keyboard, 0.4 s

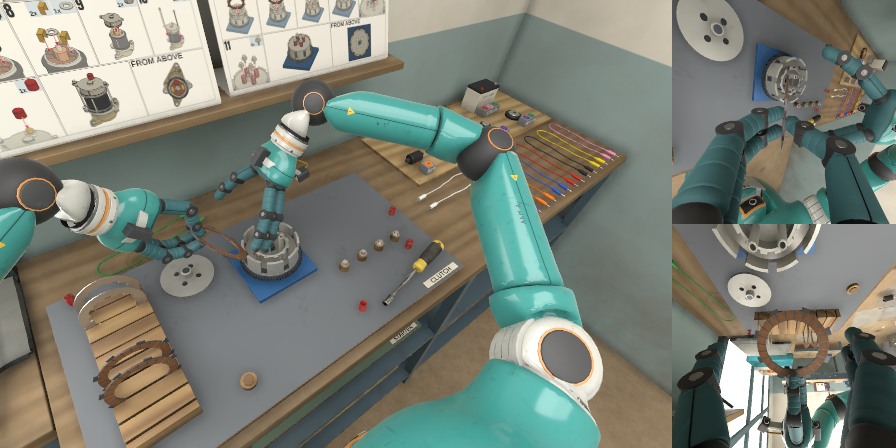R -126 475 449, -50 77 -40, 63 0 -78, 126, tips 0 -75 145, 12 74 147, -12 74 147. L -188 456 383, 49 75 44, 50 -66 57, 0, tips 0 8 145, 12 -7 147, -12 -8 146. Base. Camera 692, 7 73 68, 100 -9 0

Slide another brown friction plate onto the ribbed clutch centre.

R> a18 f13 s16 k2 e1 j2 x1 L> f1 w15 i4 e6 l1
